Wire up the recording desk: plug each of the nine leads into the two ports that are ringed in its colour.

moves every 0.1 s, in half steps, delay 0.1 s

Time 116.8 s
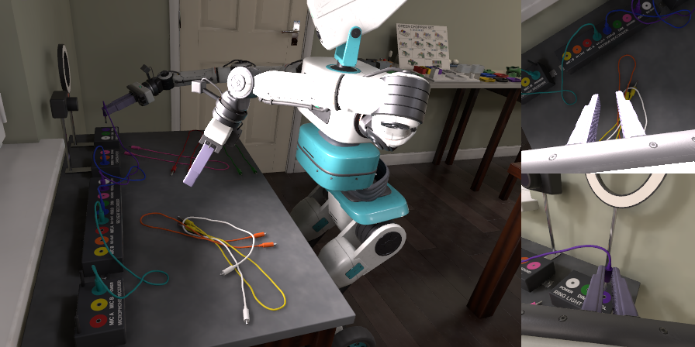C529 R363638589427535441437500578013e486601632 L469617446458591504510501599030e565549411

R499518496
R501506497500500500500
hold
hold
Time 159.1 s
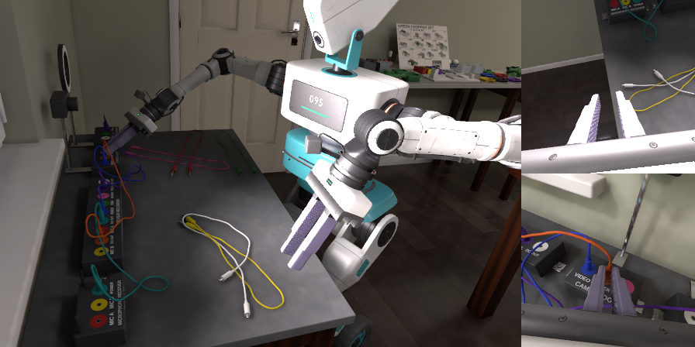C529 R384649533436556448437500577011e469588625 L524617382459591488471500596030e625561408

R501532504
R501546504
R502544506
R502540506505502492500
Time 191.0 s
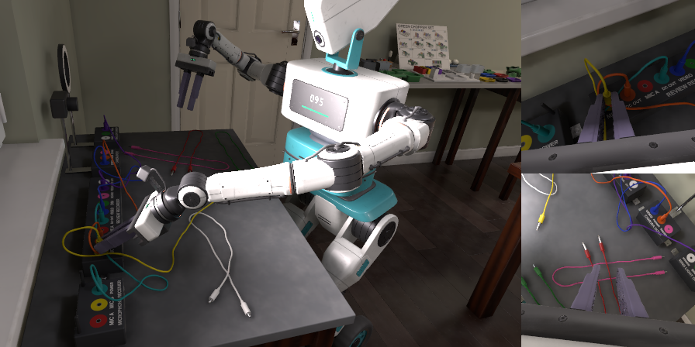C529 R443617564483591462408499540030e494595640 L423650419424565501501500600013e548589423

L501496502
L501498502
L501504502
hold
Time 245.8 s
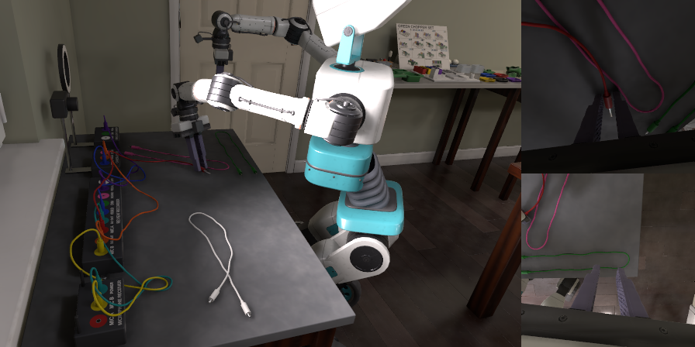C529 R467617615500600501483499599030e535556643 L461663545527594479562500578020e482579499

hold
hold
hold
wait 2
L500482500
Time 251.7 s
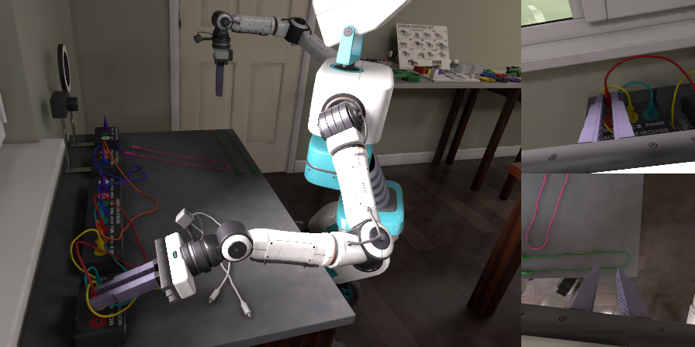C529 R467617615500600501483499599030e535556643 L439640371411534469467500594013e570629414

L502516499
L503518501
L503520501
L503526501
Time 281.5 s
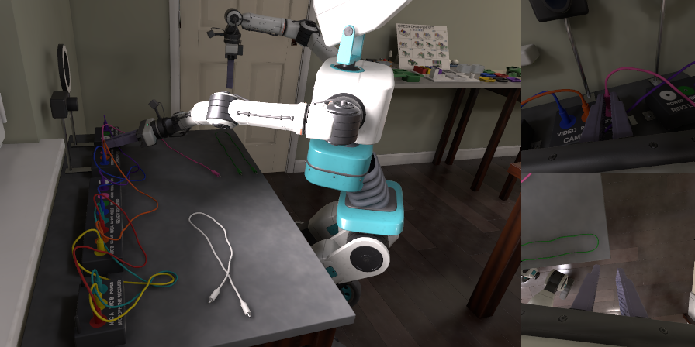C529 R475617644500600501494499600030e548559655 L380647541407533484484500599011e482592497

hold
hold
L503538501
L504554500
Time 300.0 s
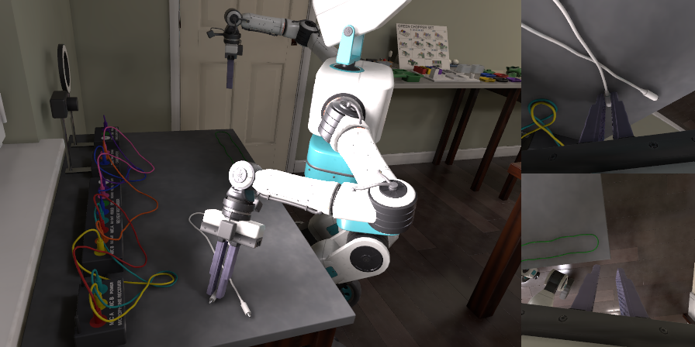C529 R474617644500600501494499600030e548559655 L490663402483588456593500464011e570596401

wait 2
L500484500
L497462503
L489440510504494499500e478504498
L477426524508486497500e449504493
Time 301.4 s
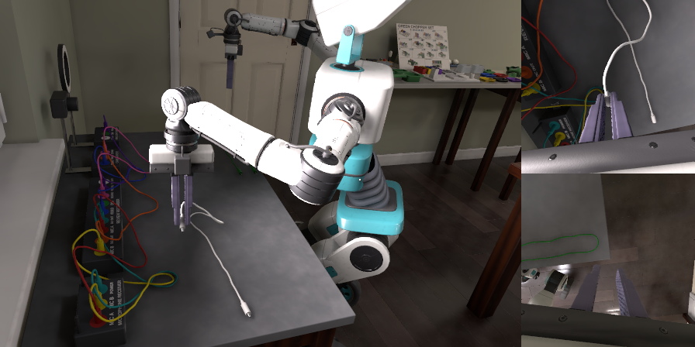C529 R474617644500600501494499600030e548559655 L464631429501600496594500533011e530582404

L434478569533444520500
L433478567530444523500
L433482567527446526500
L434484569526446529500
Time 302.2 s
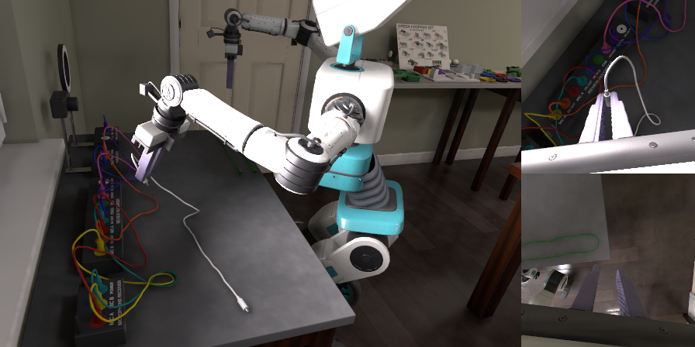C529 R474617644500600501494499600030e548559655 L434623459454587517536501593011e524581407

L434496569505444537500e438474535
L431496572503444537500e411466560
L429502573499444539500e391470587
L429506573495444538500
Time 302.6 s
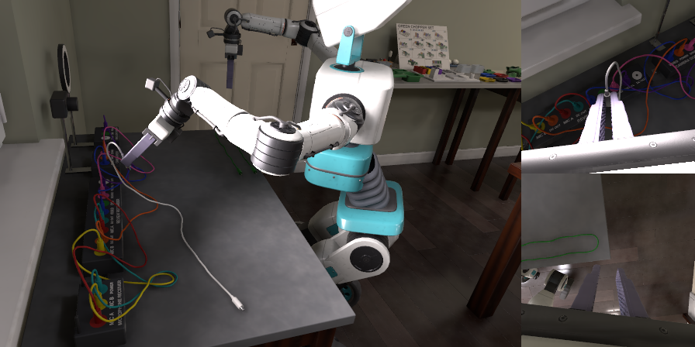C529 R474617644500600501494499600030e548559655 L419623475430571494494501600011e505574420

L428514576492444537500
L431526572491448533500
L452550554492464524500
L473574531494482513500
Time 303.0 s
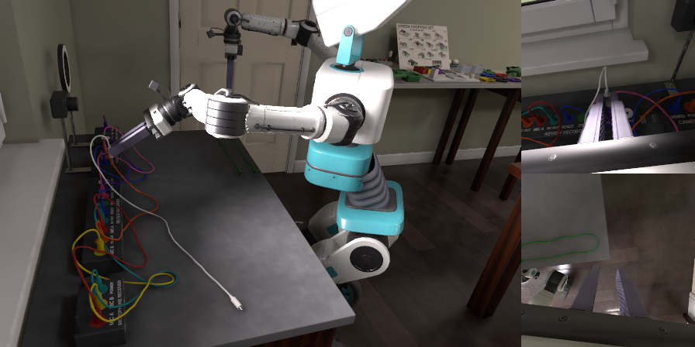C529 R474617644500600501494499600030e548559655 L403627491423550461455501590011e483578453

L488582509
L496576500e494534517
L491548499e496518512
L484522502
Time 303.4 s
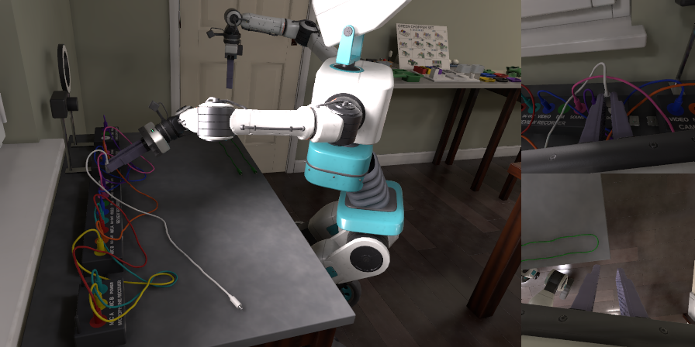C529 R474617644500600501494499600030e548559655 L401644494423547457451501587011e481585460

L482508502
L484502504
L490500502
hold
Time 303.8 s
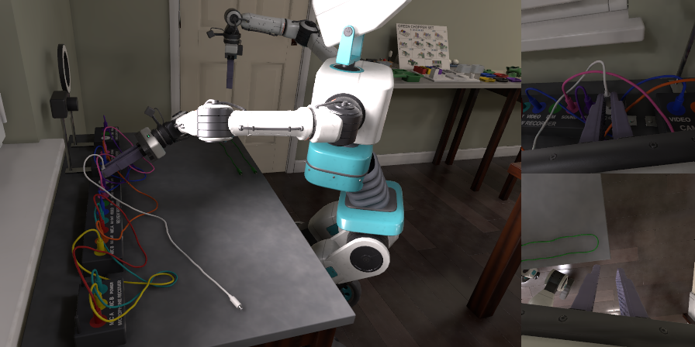C529 R474617644500600501494499600030e548559655 L397645494423547456451501587011e481586462

hold
L502500499501500502500
hold
hold
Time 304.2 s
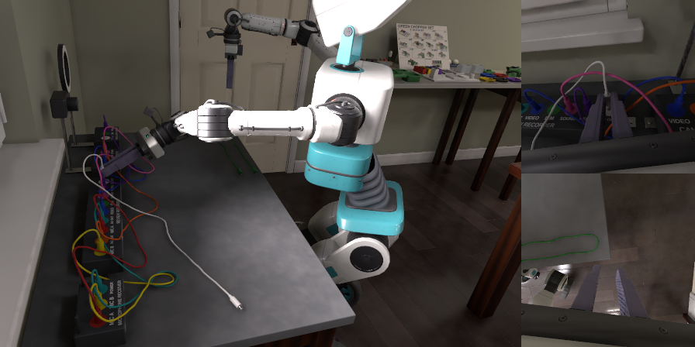C529 R474617644500600501494499600030e548559655 L397645494423547457451500587011e481586461

L497506499
L497512499
L500516500
L502518499
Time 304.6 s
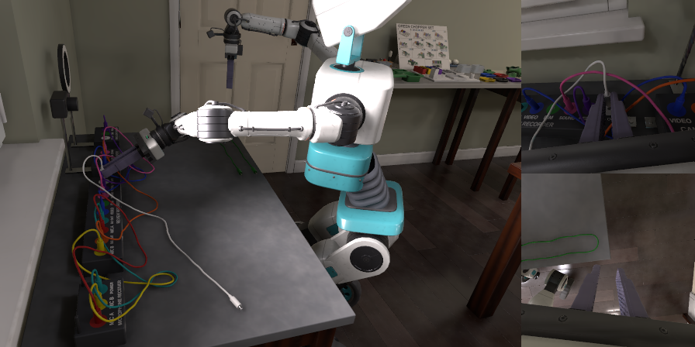C529 R474617644500600501494499600030e548559655 L397647494423547457451500587011e481588462

L502522499
L502530499
hold
L502530499
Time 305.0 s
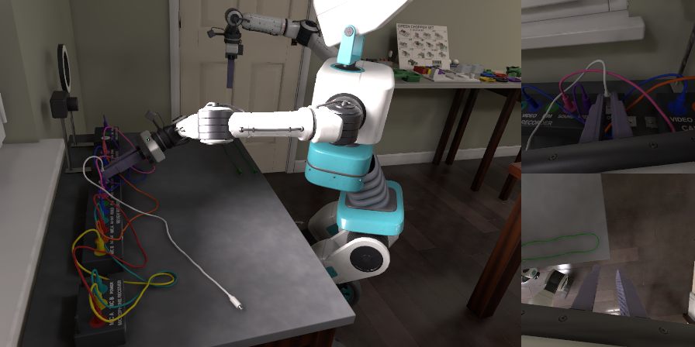C529 R475617644500600501494499600030e548559655 L397648494422544456451500587011e481589462

hold
hold
L503536501
L503550501
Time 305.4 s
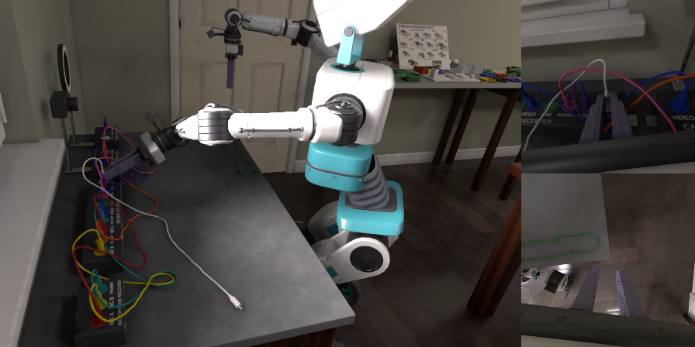C529 R475617644500600501494499600030e548559655 L397649494422544456451500587011e481590463

L504548500
L502544499
L500528500
L498510501
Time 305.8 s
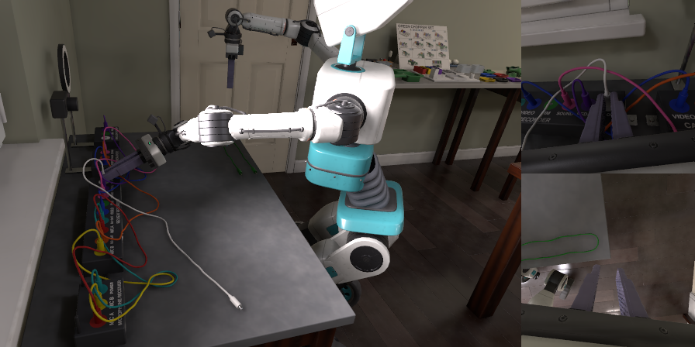C529 R475617644500600501494499600030e548559655 L397649494421542455451500587011e481590463

L498502501
L496496501
L497500503
L499506503
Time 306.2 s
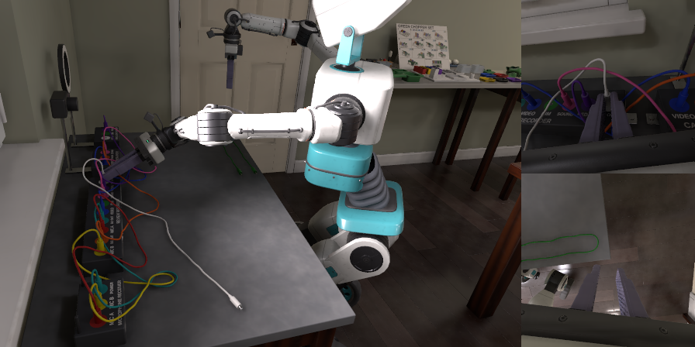C529 R474617644500600501494499600030e548559655 L397649494423547456451501587011e481589462

hold
hold
L498506501501500497511
hold
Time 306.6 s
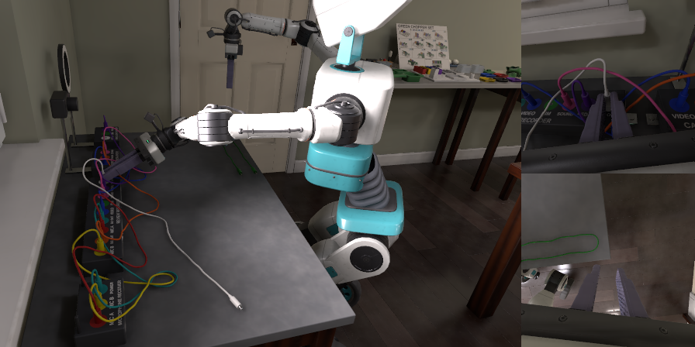C529 R475617644500600501494499600030e548559655 L397649494423547456451501587011e481589462

L499506503500502500500
hold
L501500502502500499500
L511488507504500494500
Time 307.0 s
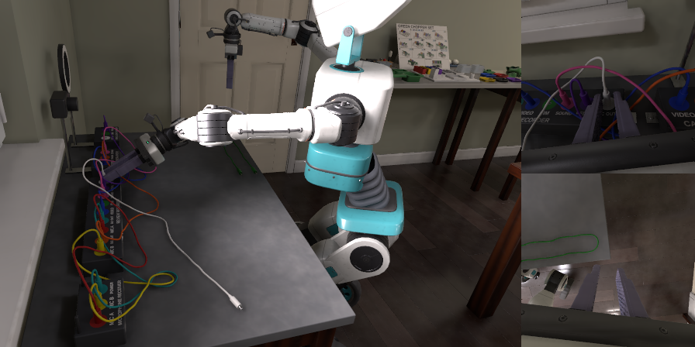C529 R474617644500600501494499600030e548559655 L397650494423547457451500587022e481589462

L526476514505500490500e501472491
L548462514509500484500
L565454508513504476500
L584454486516512468500
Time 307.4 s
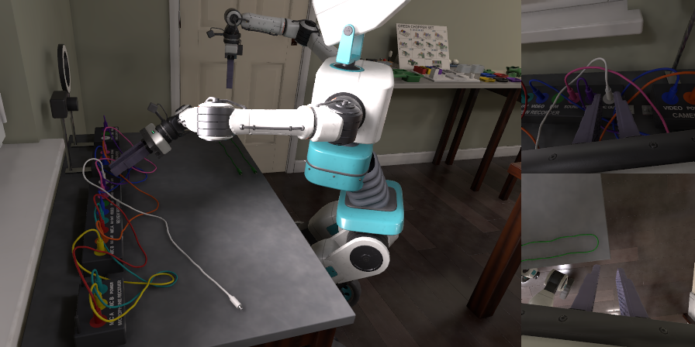C529 R474617644500600501494499600030e548559655 L407643497429559462453500588022e482582456

L600458459516518462509
L606464440515522460500
L603470432514526463500
L602476424511528462500
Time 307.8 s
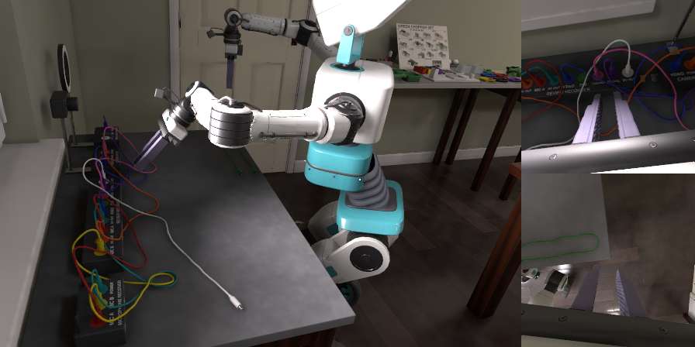C529 R474617644500600501494499600030e548559655 L429634486443580481468500595022e496576429

L601480420510530462500
L599484417508530463500
L600486412503530463500
L599486410501532461500
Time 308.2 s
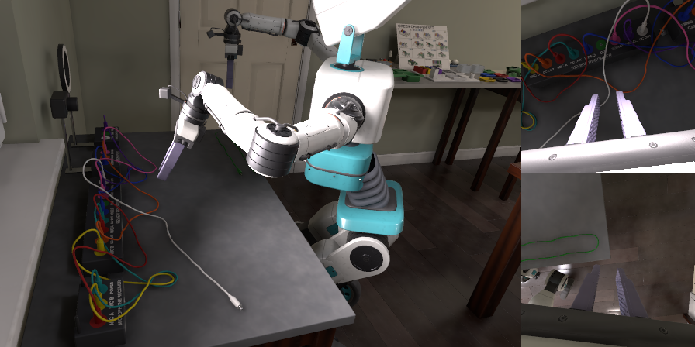C529 R474617644500600501494499600030e548559655 L451630468464593496491501600031e518579410

L598488408499532462500
L598492406497532463500
L597492405495534463500
L598492402493534464500e558524483
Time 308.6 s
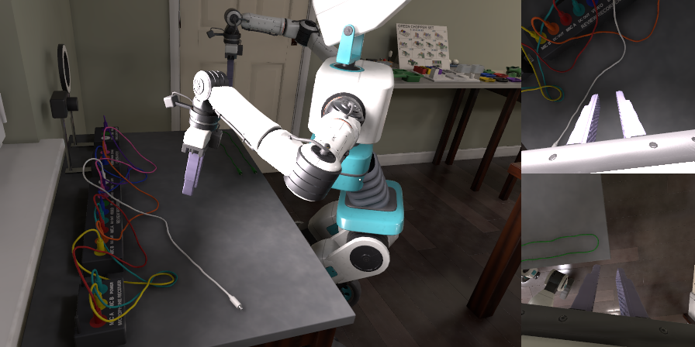C529 R474617644500600501494499600030e548559655 L473628448490599501517501599031e535584402

L595496405492532467500e548522491
L570498429493524475500e534508489
Re500496500 L543498454494514483500e524488495
Re500498500 L530500466493510488500e520478497
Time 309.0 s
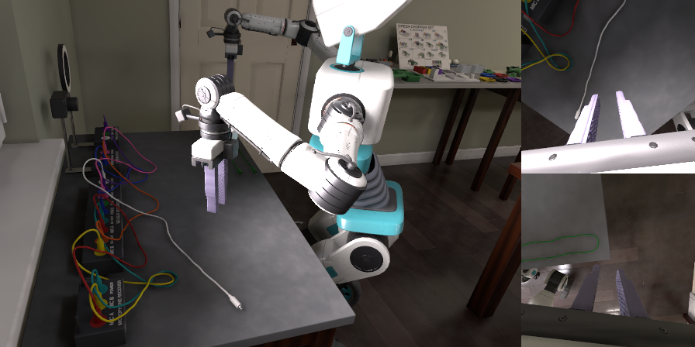C529 R474617644500600501494499600030e548559655 L488627432508600497535500594031e544586400

Re500500500 L527500469494510489500e522476496
L529500470496510489500e523480498
L529500470497510491500e523478500
L537500461494512489500e532476499
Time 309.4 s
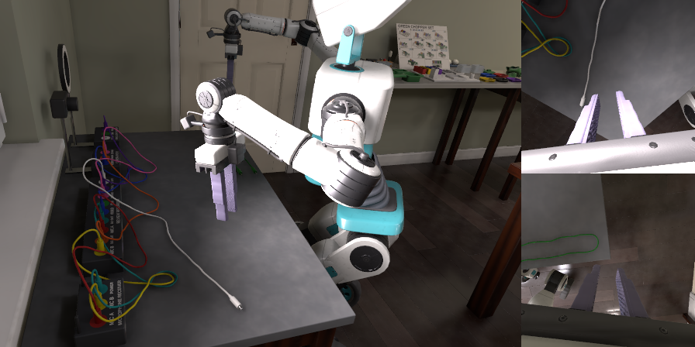C529 R474617644500600501494499600030e548559655 L494627426515599493542500591031e550581400

L561500435489522481500e553460500
L584502409487530475500e570442506
L593506400484532474500e583420516
L593510400480532475500e582400532
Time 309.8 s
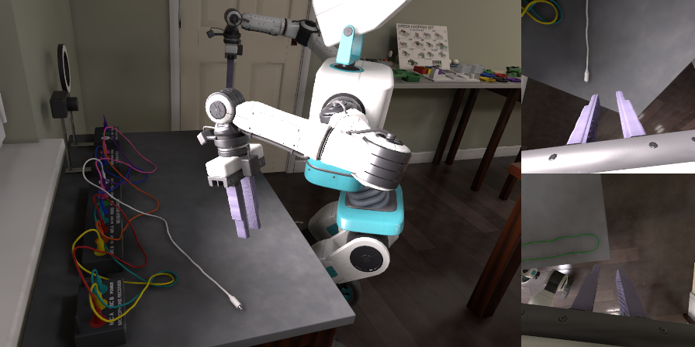C529 R474617644500600501494499600030e548559655 L511628408529594479559500580031e564568402

L591512400479534478500e570398545
L585516407480532480500e560426542
L573522420484524485500
L556528437490516489500
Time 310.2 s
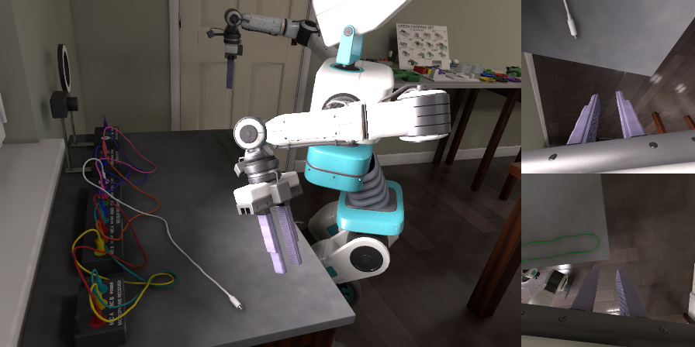C529 R474617644500600501494499600030e548559655 L530632388535584459576500565031e578552410

L534530460494510496500
L516526481497504499500
L506514493
hold
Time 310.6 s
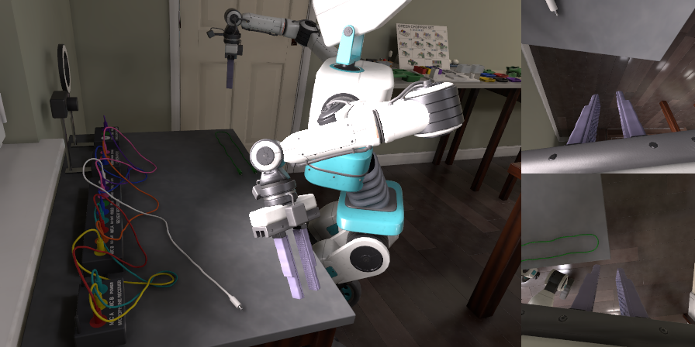C529 R474617644500600501494499600030e548559655 L535637382535582455579500562031e580551411

hold
hold
B500500493
B500500477
R501500502 B500500460
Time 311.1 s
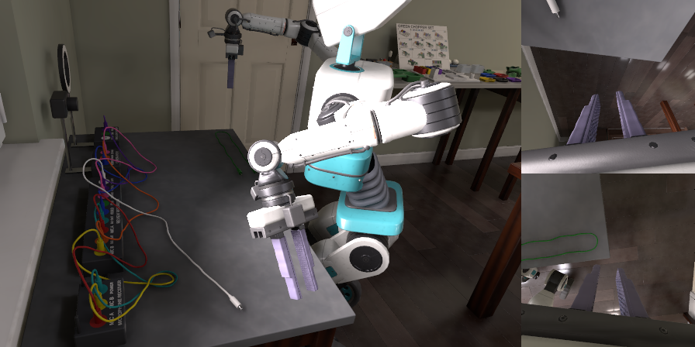C529 R478617647500600501497499600030e551559656 L531637383534582454581500559031e577551412

R501500504 L499500503 B500500450
L498500501 B500500449
L498500501500502500500 B500500458
L500500500 B500500475
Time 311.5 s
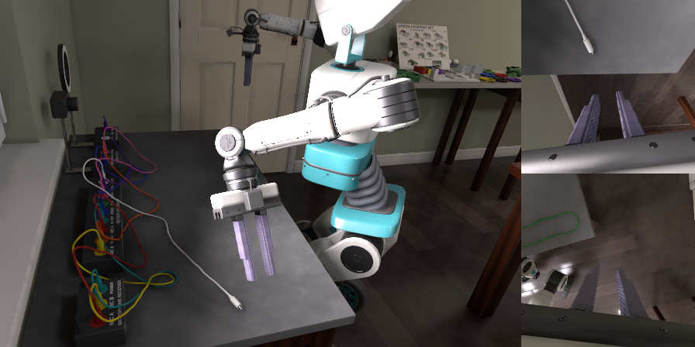C529 R496617662500600501511499599030e570559659 L509637393527582449589500546031e559551414

R499500498
R499500496 L503502497
hold
hold
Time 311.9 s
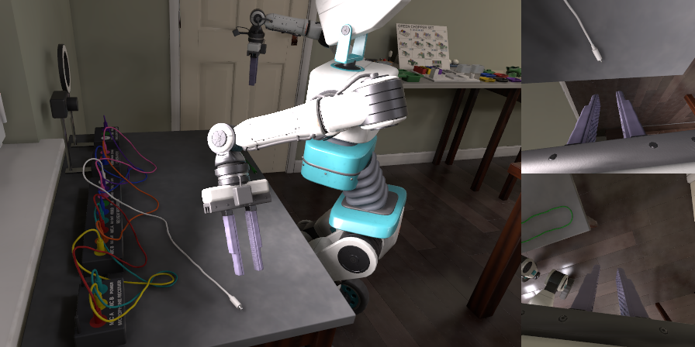C529 R498617662500600501513499599030e572559660 L508637394526582449589500545031e558551414

hold
L495520504500494500500
L487542511500486500500
L478552517500478500500
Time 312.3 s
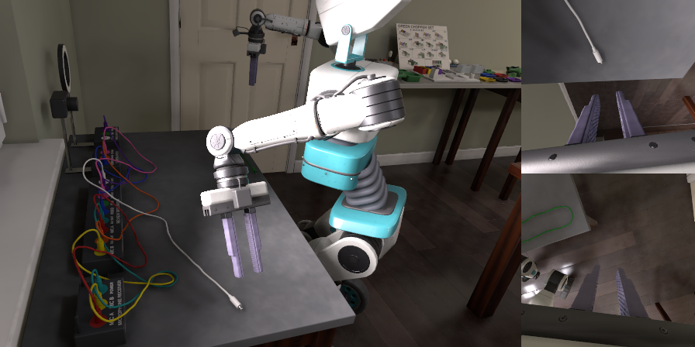C529 R498617663500600501513499599030e572559660 L506641395528582450587500549031e553553413

L477554519500472500500
L480558516500476500500
L486560509500486500500
L495556504500494500500
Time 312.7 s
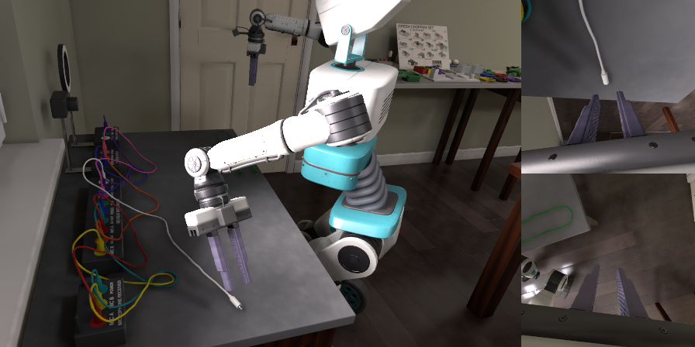C529 R498617663500600501513499599030e572559660 L502654398537582456577500563031e540560410

L499550503
L498538501e488518496
L500524500
L500510500
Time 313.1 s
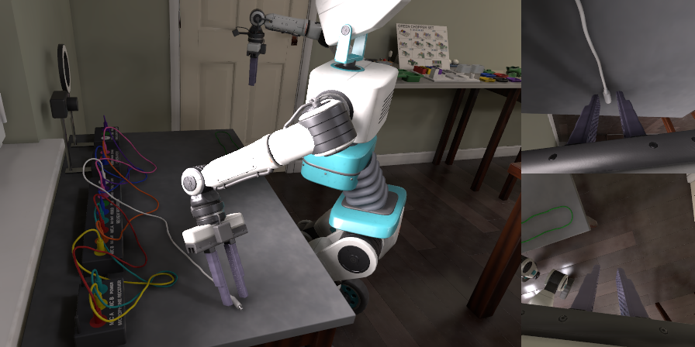C529 R498617663500600501513499599030e572559660 L502663398537582456577500564030e536564409

hold
hold
L500504500501500502470
hold
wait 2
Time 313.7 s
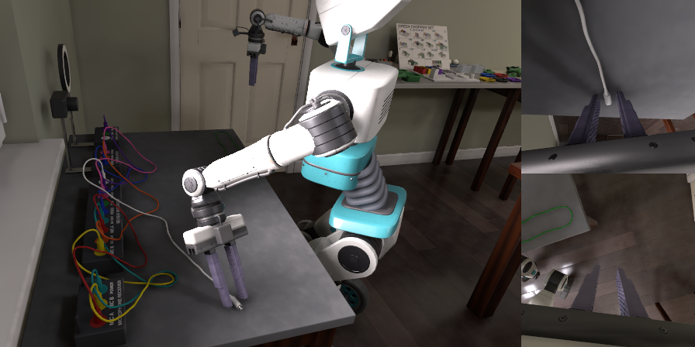C529 R498617663500600501513499599030e572559660 L502663398536582456577500564031e536564409

hold
hold
hold
hold
L499484498
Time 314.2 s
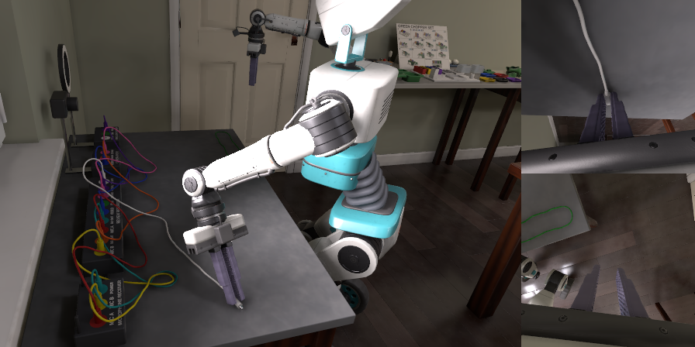C529 R498617663500600501513499599030e572559660 L502663399537582456577500564011e536564409

L496462501
L487442517503500501500
R500500500 L473432538506496504500
L455430563510494509500
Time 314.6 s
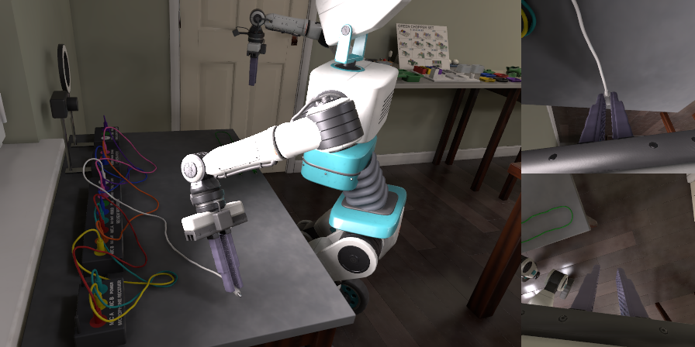C529 R498617663500600501513499599030e572559660 L499651403535584458576501565010e539561410

L441436583515492512500e483522495
L433446597518488515500e465522498
L427454602520488518500e455506506
L424462607520488520500e448510509
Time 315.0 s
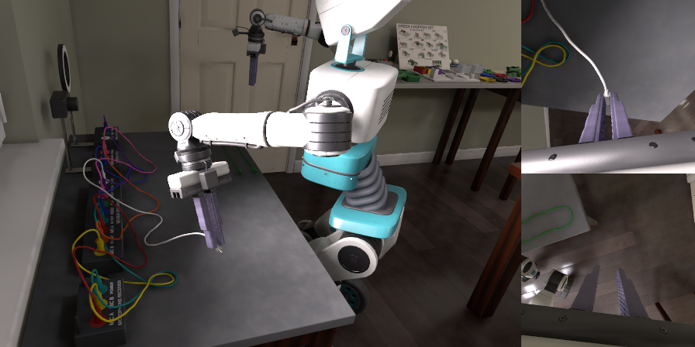C529 R497617662500600501513499599030e571559659 L484638423527592471571501570010e533564410

L423468609520488520500
L423472609521488522500
L423474609521486522500
L421476610519486523500
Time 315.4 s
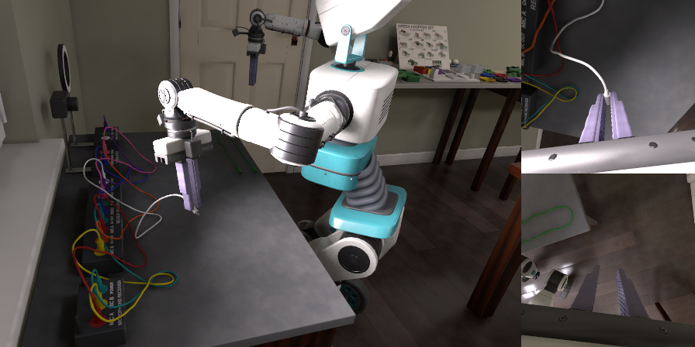C529 R498617662500600501513499599030e571559659 L467632447514598488563501577010e519574412

L421480610520488525500
L421482610520488525500e423572539
L421482610518488525500e421562552
L422484612516488526500e429544556
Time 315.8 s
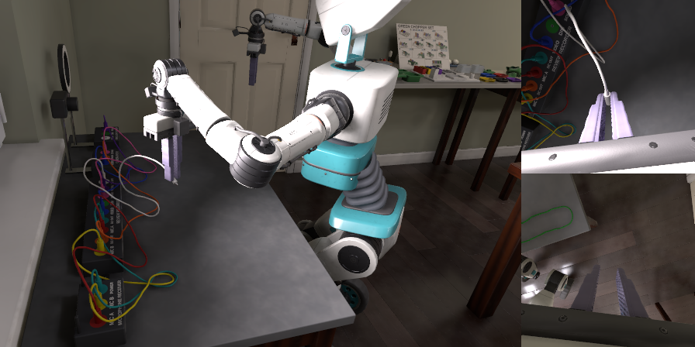C529 R498617662500600501513499599030e572559660 L450627471496600502556500583010e501590421

L422486612516486526500e438530557
L422488612517486528500e446524556
L421490610515488529500
L421492610515488529500
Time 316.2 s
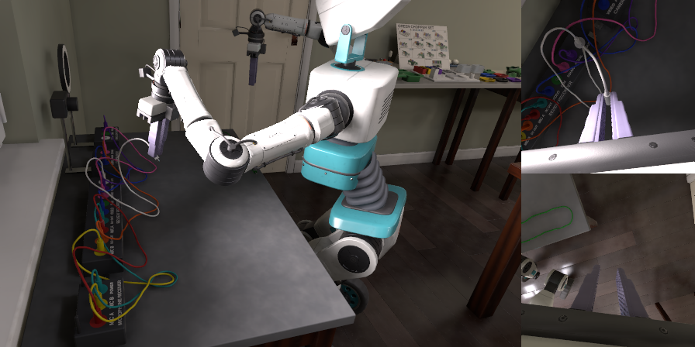C529 R498617662500600501513499599030e571559660 L432624496475596512547501588010e487596435

L421494610515488529500
L421494610513488529500
L421496608511488530500
L422500607510488528500
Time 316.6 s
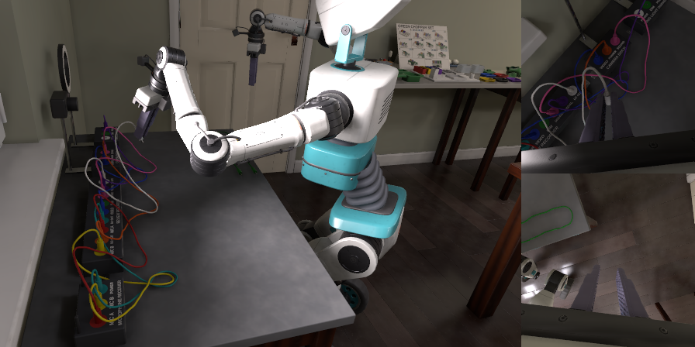C529 R498617663500600501513499599030e571559660 L415622520455587517538501593010e477601452

L422500607510488528500
L422502607511488530500
L422506607509488531500
L422510606509488529500
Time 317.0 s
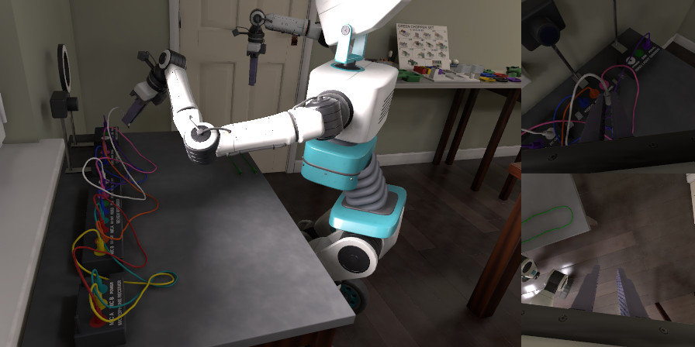C529 R498617662500600501513499599030e571559660 L398622545436575518528501596010e472603472

L424512605509490529500
L425520604506490528500e498486592
L429532597505490524500e499462590
L446552569504494518500e502472570
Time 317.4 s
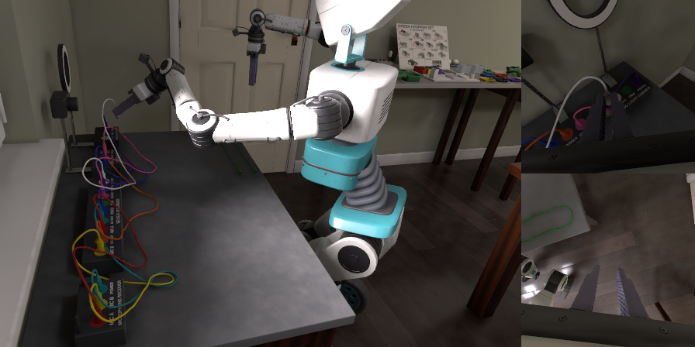C529 R498617663500600501513499599030e572559660 L381626568422561515519501598010e471599494

L467574538e505490543
L484584514501500504500e505502519
L491578499e505514507
L486556490
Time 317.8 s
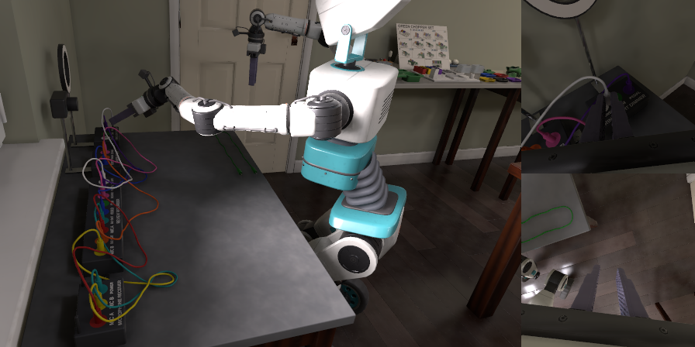C529 R498617662500600501513499599030e571559660 L377642573419556515518501598010e472599501

L475526484
L473508484
L476504486
L486502490
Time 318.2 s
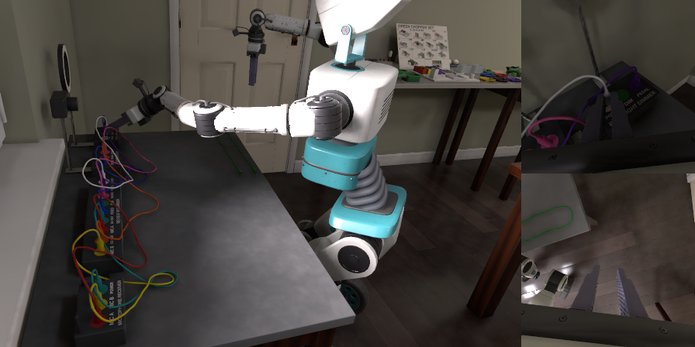C529 R498617662500600501513499599030e572559660 L371646570419557515518501598010e473600502

hold
hold
L500506500
L498514501
L501518502
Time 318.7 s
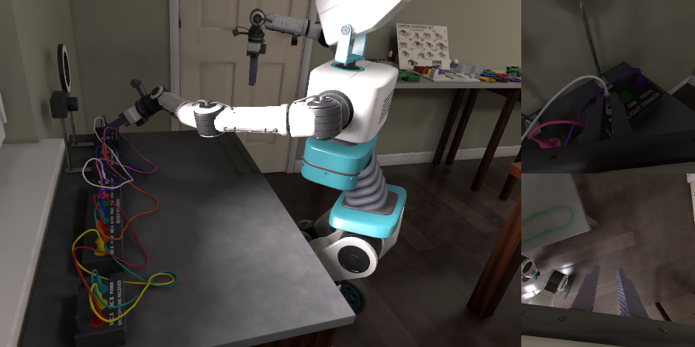C529 R498617662500600501513499599030e572559660 L371646570419557515518501598010e473601503

L502518499
L502522499
L502530499
hold
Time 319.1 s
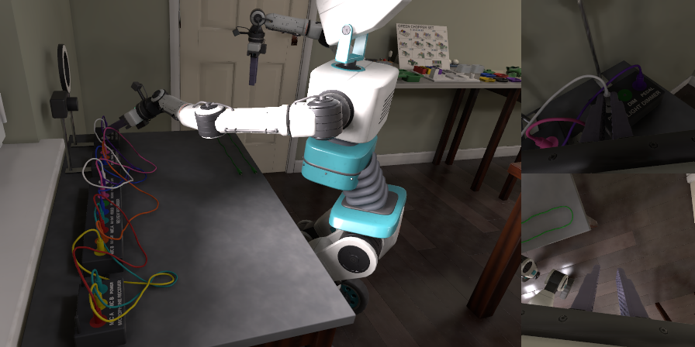C529 R498617662500600501513499599030e571559660 L371647570418555515518501598010e474602503

L502532499
hold
hold
L500500500
L498474501
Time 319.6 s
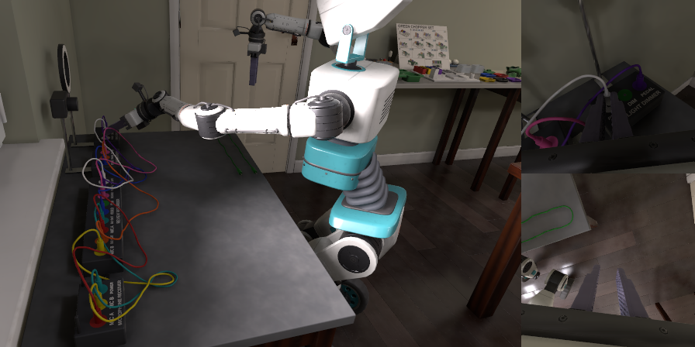C529 R498617662500600501513499599030e572559660 L371648570418555515518501598010e473601503

L496454501
L500458500
L500480500
hold
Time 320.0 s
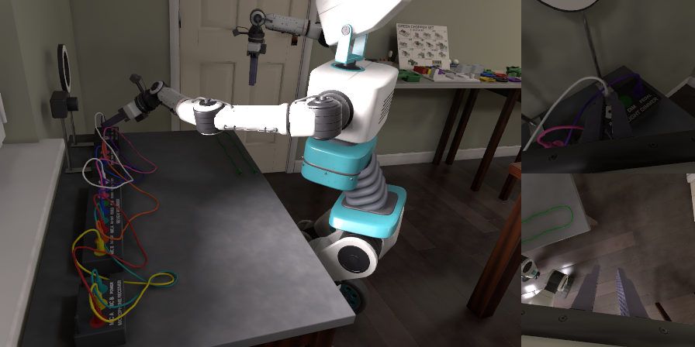C529 R498617662500600501513499599030e572559660 L371640570419557515519501598010e473598502

hold
hold
hold
L500512500
L499524498
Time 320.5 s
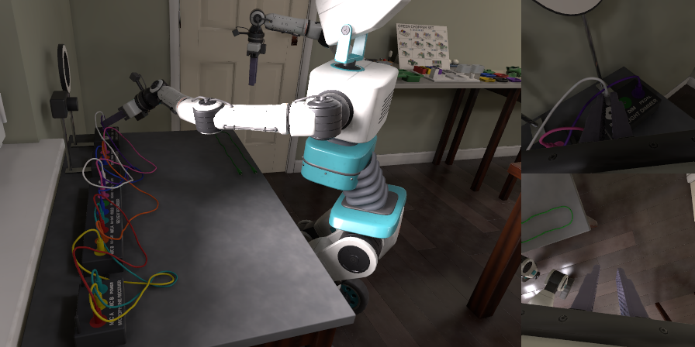C529 R498617662500600501513499599030e571559660 L370641570419557515518501598010e473598502

L500528500
L500526500
L502518499
L502514499
